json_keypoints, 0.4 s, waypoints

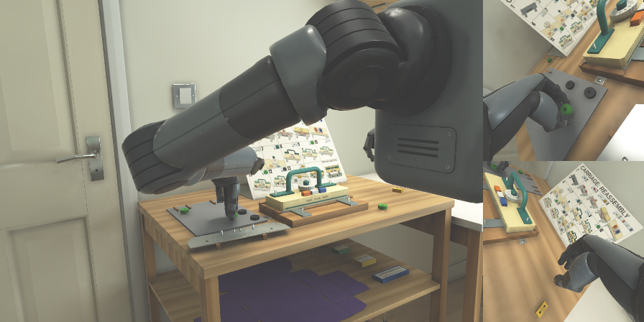R 617 -436 124, 0 0 -100, 85 53 0, 21, tips 17 28 124, 25 66 125, 6 66 125, -13 40 67. L 634 114 34, 1 0 -100, -91 42 -1, 18, tips 16 -28 124, 25 -63 125, 6 -60 124, -13 -41 58. Base. Camera -252 546 356, 87 -46 -18, -47 -88 -4
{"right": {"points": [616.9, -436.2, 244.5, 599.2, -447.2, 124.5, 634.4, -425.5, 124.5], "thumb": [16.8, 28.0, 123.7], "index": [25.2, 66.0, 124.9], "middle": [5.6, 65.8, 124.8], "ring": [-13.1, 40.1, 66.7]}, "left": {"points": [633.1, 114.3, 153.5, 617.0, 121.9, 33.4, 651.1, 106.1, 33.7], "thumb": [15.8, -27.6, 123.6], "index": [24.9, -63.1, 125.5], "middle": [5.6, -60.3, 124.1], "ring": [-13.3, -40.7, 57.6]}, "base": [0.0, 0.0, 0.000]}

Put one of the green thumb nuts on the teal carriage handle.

{"right": {"points": [616.7, -436.5, 244.6, 598.9, -447.4, 124.6, 634.3, -425.6, 124.6], "thumb": [16.9, 28.1, 123.8], "index": [24.9, 66.3, 124.8], "middle": [5.6, 66.1, 124.8], "ring": [-13.3, 40.1, 66.0]}, "left": {"points": [634.7, 63.5, 184.2, 624.9, 68.9, 64.2, 645.4, 59.2, 64.2], "thumb": [18.4, -40.4, 120.6], "index": [24.0, -55.5, 122.9], "middle": [5.6, -57.1, 123.0], "ring": [-13.4, -42.9, 56.3]}, "base": [0.0, 0.0, 0.001]}
